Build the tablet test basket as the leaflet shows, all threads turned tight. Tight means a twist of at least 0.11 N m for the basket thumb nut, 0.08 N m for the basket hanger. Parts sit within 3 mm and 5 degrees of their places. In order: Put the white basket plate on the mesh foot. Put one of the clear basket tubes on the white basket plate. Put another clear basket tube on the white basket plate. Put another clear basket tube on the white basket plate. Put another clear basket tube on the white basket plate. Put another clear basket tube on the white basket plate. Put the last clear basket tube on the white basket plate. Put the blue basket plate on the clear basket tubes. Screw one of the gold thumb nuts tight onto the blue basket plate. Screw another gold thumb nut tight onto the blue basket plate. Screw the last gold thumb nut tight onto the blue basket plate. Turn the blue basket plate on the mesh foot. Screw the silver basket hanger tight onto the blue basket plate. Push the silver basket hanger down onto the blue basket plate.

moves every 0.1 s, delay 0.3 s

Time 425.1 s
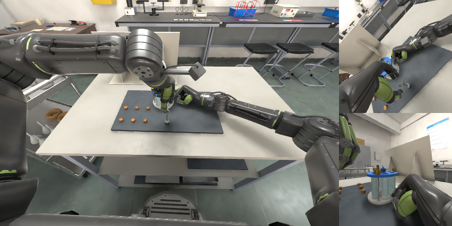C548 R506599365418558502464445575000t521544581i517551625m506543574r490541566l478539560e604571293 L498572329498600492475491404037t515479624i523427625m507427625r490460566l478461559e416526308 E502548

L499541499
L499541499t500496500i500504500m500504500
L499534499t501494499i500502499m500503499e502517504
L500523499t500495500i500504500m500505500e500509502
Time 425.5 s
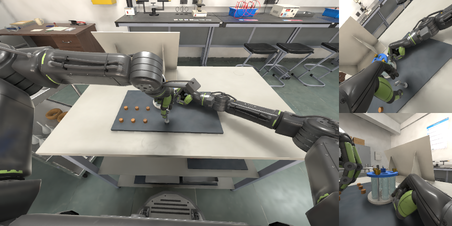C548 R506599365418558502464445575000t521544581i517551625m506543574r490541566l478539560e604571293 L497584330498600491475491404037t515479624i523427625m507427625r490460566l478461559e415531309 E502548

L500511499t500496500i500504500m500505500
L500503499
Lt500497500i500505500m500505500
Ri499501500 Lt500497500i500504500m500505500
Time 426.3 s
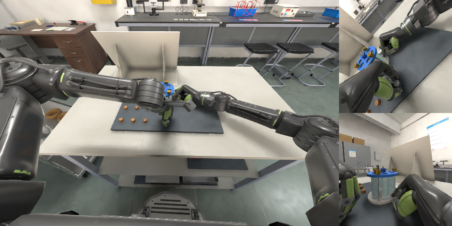C548 R506599365418558502464445575000t521544581i517551625m506543574r490541566l478539560e605570293 L497597329498600492475491404018t515471624i523436625m507438625r490460566l478461559e415538311 E502548

Lt500496499i500502499m499502499
L499500499t501489497i499504498m499504497r500500498l501499498
Lt502482494i499506497m499507496r500500497
Li499507497l501499497
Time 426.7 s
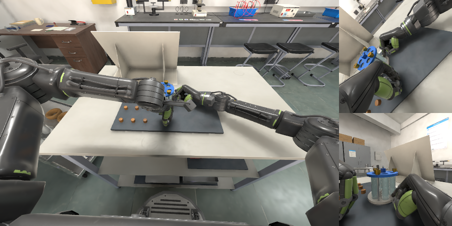C548 R506599365418557502464445575000t521544581i517551625m506543574r490541566l478539560e605570293 L497597330498600492475491404015t515470625i524440626m507441626r490460566l478461559e415538311 E502548

Lt501484495i498508497m500508497r500500497
Lt500486496r500500497l500500498
Li498509498r500500497l500500498
Lr500500497l500500498
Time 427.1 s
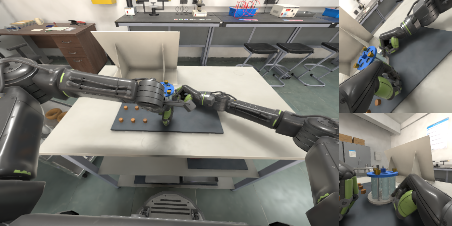C548 R506599365418557502464445575000t521544581i517551625m506543574r490541566l478539560e605570293 L497597329498600492475491404010t516466623i524440625m506441625r490460563l479460556e415539311 E502548

L499496499
L499483499500496500500r500499497l500499498
L499466500501492500500
L500453500503484500500
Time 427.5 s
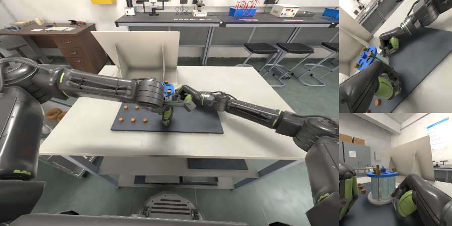C548 R506599365418557502464445575000t521544581i517551625m506543574r490541566l478539560e605570293 L497597329498600492475491404011t516467624i524440626m506441625r490460560l479460554e415538311 E502548

L500447500504476500500r499499498l500499498e519463497
L500447501504472500500
L499453506503471500500
L497472519502467501500e527469494
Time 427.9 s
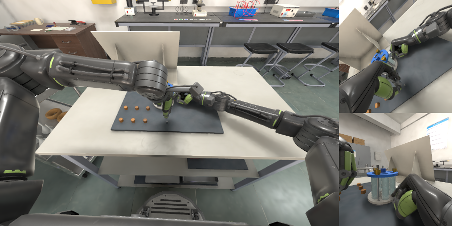C548 R506599365418558502464445575000t521544581i517551625m506543574r490541566l478539560e605570293 L497582329500600494493494400011t516467624i524440626m506441625r490459557l478459552e418532310 E502548

L495489533501463501500e532468492
L494498540500462501500e535474493
L494500541500462500500e537487498
L494500541501462500500
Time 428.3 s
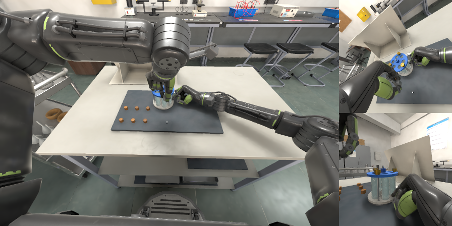C548 R506599365418558502464445575000t521544581i517551625m506543574r490541566l478539560e604571293 L496566335501600498539498408010t516467624i524440626m506441625r490458556l478458551e428517308 E502548

L494500540501463501500
L494504534500468501500
L495506525500476500500
L496504513501487500500
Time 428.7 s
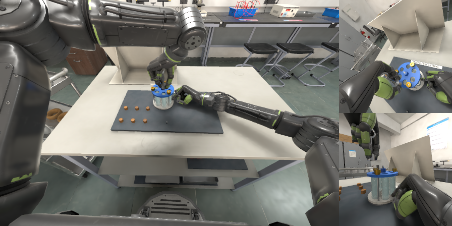C548 R506599365418557502464445575000t521544581i517551625m506543574r490541566l478539560e604571293 L494566353502600499582498443010t516467624i524440626m506441625r490458556l478458551e443511307 E502548

L498501504
hold
hold
L498501499
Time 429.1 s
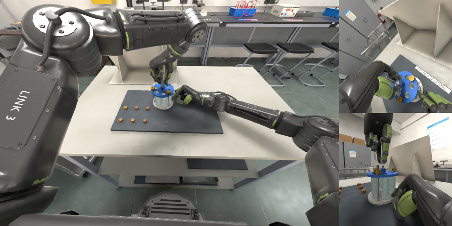C548 R506599365418557502464445575000t521544581i517551625m506543574r490541566l478539560e604570293 L493568362501600499595499470010t516467624i524440626m506441625r490458556l478458551e455518310 E502548

L498503499
L498503499
L499502499
L499501499t499486495i498509496r500499500
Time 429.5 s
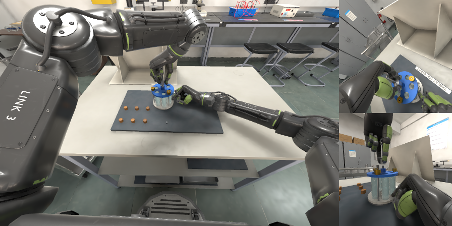C548 R506599365418557502464445575000t521544581i517551625m506543574r490541566l478539560e604570293 L493569362501600500595499470010t516467624i524440626m506441625r490458556l478458551e455518310 E502548

hold
L499500499
hold
L499500500
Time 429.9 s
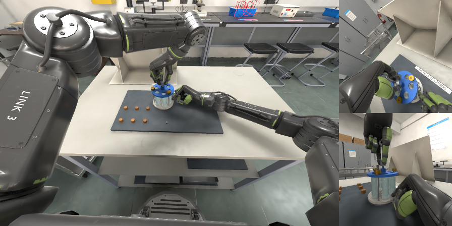C548 R506599365418557502464445575000t521544581i517551625m506543574r490541566l478539560e604570293 L493570362501600500595499469010t515467624i524441625m506441625r490458556l478458551e454519311 E502548

L499500500
L499501500
L499501499
L499501499
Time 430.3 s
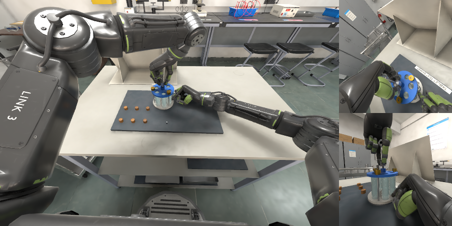C548 R506599365418557502464445575000t521544581i517551625m506543574r490541566l478539560e604570293 L493570362501600500595499469010t514467624i524441625m506441625r490457556l478458551e454519311 E502548

hold
hold
L499499499500499499500
hold
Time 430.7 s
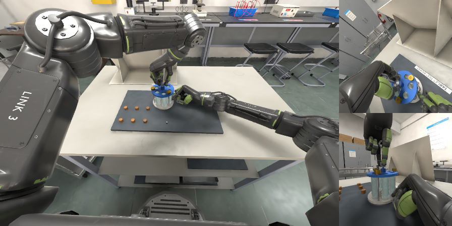C548 R506599365418557502464445575000t521544581i517551625m506543574r490541566l478539560e604570293 L493571362501600500595499469011t514467624i524441625m506441625r490457556l478458551e454519311 E502548

hold
L499500499
L499501499500504500500t502485495
L499501499500522500500e483491498
L499501499500541499500
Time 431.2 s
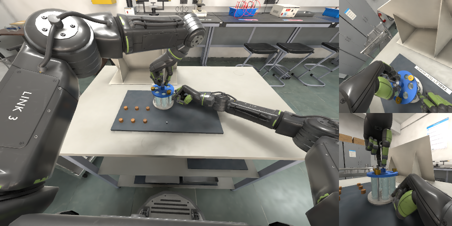C548 R506599365418557502464445575000t521544581i517551625m506543574r490541566l478539560e604570293 L493571362502600500595498470011t514467624i524441625m506441625r490457556l478458551e454519311 E502548

L499501499500551499500
L499500499500552499500e453496494
L499500499500553500500
L499500498500553500500
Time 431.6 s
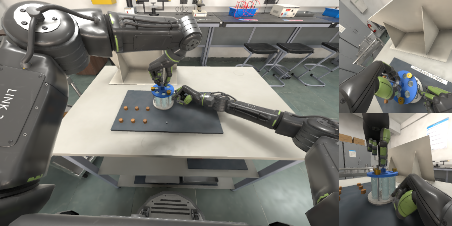C548 R506599365418557502464445575000t521544581i517551625m506543574r490541566l478539560e604571293 L492572362501600499582498443010t515467624i524441625m506442625r490457556l478458551e446517310 E502548

L498500498500552499500e454514494
L498501499499552499500t499486495m500508496
L498500499499550499500
L498500499500549499500
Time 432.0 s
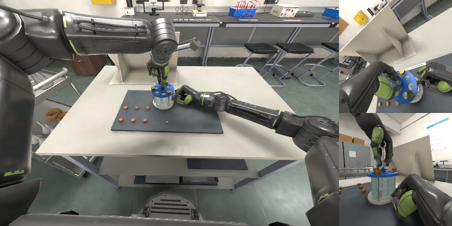C548 R506599365418557502464445575000t521544581i517551625m506543574r490541566l478539560e604570293 L492571362500600498518499402011t516467624i524441625m506441625r490457556l478458551e426517308 E502548

L497501499500547499500
L497500500500546499500
L498500500499546500500e506538512
L498501501499548500500
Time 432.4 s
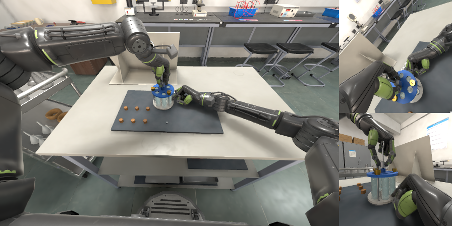C548 R506599365418557502464445575000t521544581i517551625m506543574r490541566l478539560e605571293 L492572361499600499446498416011t516467624i524440625m506441625r490457556l478458551e412526306 E502548

L497501501499550500500t499493498i499505499m500505498
L497501500499551500500t500499500i500501500m500501500
Ri500501500 L498501500499543500500t500502500i500498500m500498500
L498501499499523500500t500504500i500497499m500496500
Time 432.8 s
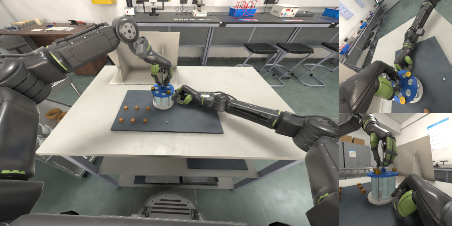C548 R506599365418557502464445575000t521544581i517551625m506543574r490541566l478539560e605570293 L492571362498600500405498469011t516466623i524440625m506441625r490457556l478458551e414540310 E502548

L499500499500507503500t500507500i500495499m500492500r500501502l500501501
L500499498502501510500i499494500m500492500r500501504l500502504
R499505499 L502499498503500512500m500493500l501502506
Ri499501500 Lt499501501i500499501m500498500r500501506l500500504
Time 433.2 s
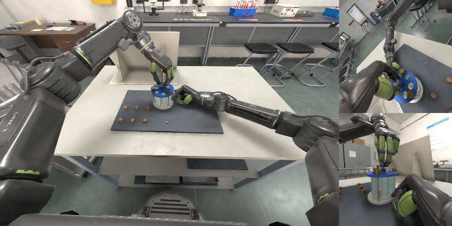C548 R506599365418557502464445575000t521544581i517551625m506543574r490541566l478539560e604570293 L492571362499600500403499526015t516468624i524437625m506439625r490457556l478458551e426543315 E502548

Lm500501500l500500502
Lr500501505l500500502
Lr500500502
L500499500500489500500r500500502
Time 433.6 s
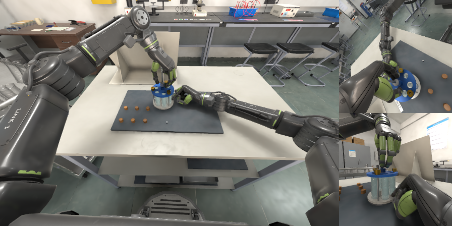C548 R506599365418558502464445575000t521544581i517551625m506543574r490541566l478539560e604570293 L492571362487599503405486527028t515474624i523432625m506430625r490459561l478460556e430540316 E502548

L501498500500466501500l501500501e476496493
L501498500501449501500l501500501
L500498499501445500500e470487488
L500498499500446499500l500500501
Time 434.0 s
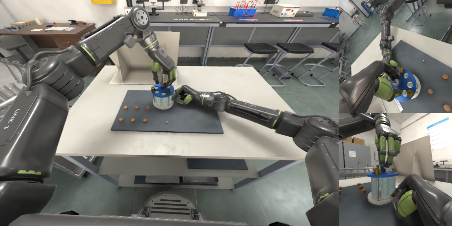C548 R506599365418558502464445575000t521544581i517551625m506543574r490541566l478539560e604570293 L492571362486599502403486521027t515474625i524432626m506432625r490460565l478460558e429540315 E502548

L500499500500447499500e490478491
L500499500500446500500l500501501
L500499500500445500500
L500499500500444500500
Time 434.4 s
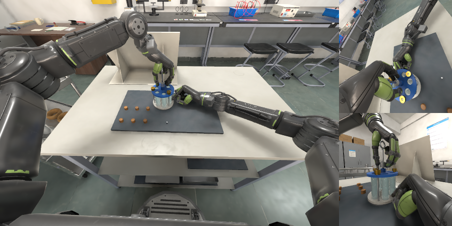C548 R506599365418558502464445575000t521544581i517550625m506543574r490541566l478539560e605571293 L493571362488599493416486448027t515474625i524432626m506432625r490460566l479460559e418535311 E502548

L499499500500443500500e527480502
L499499500500441500500
L499499500500441500500
L499500499500440501500e544492504
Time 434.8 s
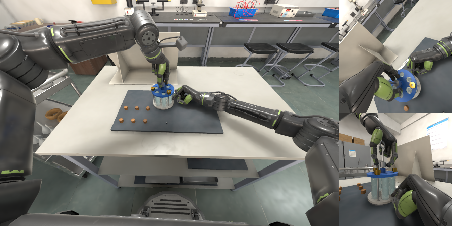C548 R506599365418558502464445575000t521544581i517550625m506543574r490541566l478539560e605570293 L493571362497599486479486403027t515474625i524432626m506432625r490460566l478461560e421526310 E502548

Ri499502500 L499499499500441501500
Ri499502500 L499499498500441500500t500494500i500506500m500504500
L499501498499441500500m500505500e545503501
L499501498499443500500t500494500i500507500m500505500
